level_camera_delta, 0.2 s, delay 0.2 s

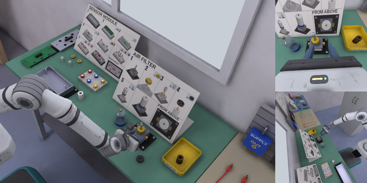R 62 1156 755, 52 58 63, 78 -1 -63, 48. Camera 1266, 4 75 66, 100 -5 0

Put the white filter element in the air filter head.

R394504542501473500500
